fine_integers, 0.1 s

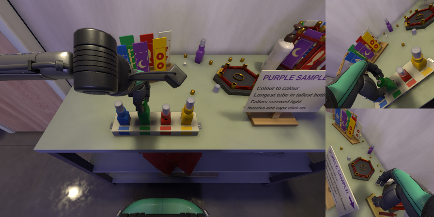R 539 -526 1049, -1 1 -100, 87 49 0, 38, tips 15 20 124, 23 73 125, 6 73 125, -10 40 66, -21 39 60. L 418 59 929, 0 0 -100, -100 9 0, 25, tips 15 -24 124, 24 -64 125, 6 -63 126, -10 -40 66, -21 -39 60. Base. Head 0 40. Camera 170 0 1221, 62 0 -79, 0 -100 0
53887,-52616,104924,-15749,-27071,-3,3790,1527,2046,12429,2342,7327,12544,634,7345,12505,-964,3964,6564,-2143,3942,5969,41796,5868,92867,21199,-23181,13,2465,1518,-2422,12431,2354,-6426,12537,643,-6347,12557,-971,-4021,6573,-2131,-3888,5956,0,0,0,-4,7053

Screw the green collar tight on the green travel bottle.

53885,-52601,104937,-15751,-27074,1,3825,1528,2007,12387,2346,7357,12511,610,7296,12498,-965,3949,6568,-2109,3946,5904,41743,5846,92837,17421,-26133,10,700,1617,-4193,12083,2264,-5409,12343,643,-6014,12350,-971,-4021,6323,-2081,-3938,5706,3,12,3,-8,7050
